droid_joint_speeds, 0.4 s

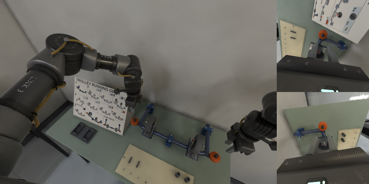R joints 94 55 -119 121 -66 -11 -106, 403 -363 226, 0 1 -100, -98 18 0, 30. L joints 92 9 -116 83 -64 5 64, 551 102 224, 0 -1 -100, 98 -18 0, 30. Torso joints 927. Base. Camera 129 12 817, 68 10 -73, 15 -99 0

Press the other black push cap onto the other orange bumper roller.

done
